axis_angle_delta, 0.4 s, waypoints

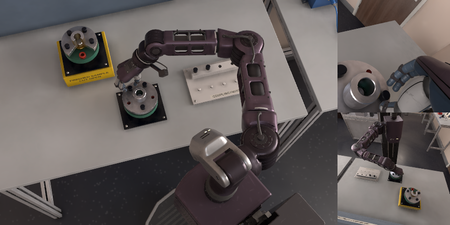R 505 -58 961, -1 3 -100, 26 96 3, 25, tips 13 21 105, 20 59 105, 6 58 105, -8 33 50, -18 33 45. Base. Camera -19 200 2195, 28 -23 -93, -62 -78 0

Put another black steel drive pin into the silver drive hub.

position: -2.2 -5.9 3.0; rotation: -0.08 0.01 -1.00 6.3; gripper: 2.5; thumb: 0.0 -0.1 0.0; index: 0.0 -0.1 0.0; middle: 0.0 0.0 0.0; ring: 0.0 0.1 0.4; little: 0.0 0.0 0.4
base: 0.0 0.0 0.0
